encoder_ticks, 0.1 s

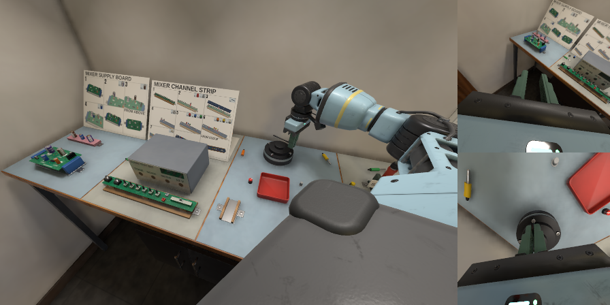R joints 64 80 -40 82 82 -91 -5, 424 -616 100, 0 -1 -100, -6 100 -1, 4. L joints 55 79 -27 122 63 -38 -156, 551 350 263, 85 -34 -41, -37 -93 0, 25. Torso joints 449. Base. Head -40 40. Camera 154 -55 533, 59 -49 -64, -64 -76 0
2776,2960,1588,2984,2979,1007,1995,4,2673,2949,1736,3431,2763,1621,278,25,449,0,0,2048,1592,2502

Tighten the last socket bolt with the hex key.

2774,2961,1588,2984,2979,1010,1910,0,2673,2949,1736,3431,2763,1621,277,25,449,0,0,2048,1594,2502
